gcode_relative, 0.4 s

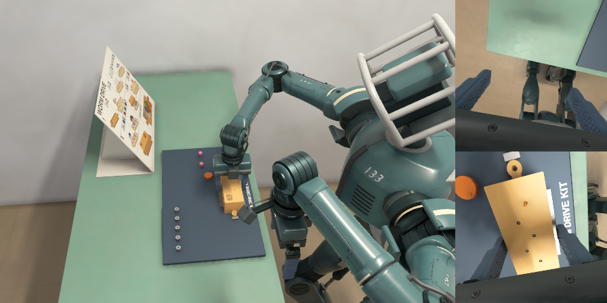R 400 -235 48, 0 -1 -100, -100 0 0, 70. L 359 208 327, 0 0 -100, 0 -100 0, 110. Base. Camera 544 720 1047, -10 -74 -66, -99 11 2

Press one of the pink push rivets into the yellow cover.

T1 G91 G1 X2.2 Y-3.1 Z44.5 A0.0 B0.0 C0.0 S62.6
